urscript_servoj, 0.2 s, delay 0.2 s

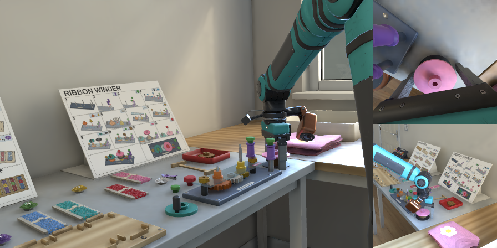R joints 39 11 104 0 65 87, 588 -429 13, 0 0 -100, 81 -59 0, 98. Camera -60 538 311, 72 -68 -15, -69 -72 -6
servoj([0.6831, 0.1991, 1.8144, -0.0021, 1.1263, 1.5180])
rq_move(28)

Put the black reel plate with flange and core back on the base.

servoj([0.6827, 0.1994, 1.8140, -0.0022, 1.1279, 1.5185])
rq_move(121)
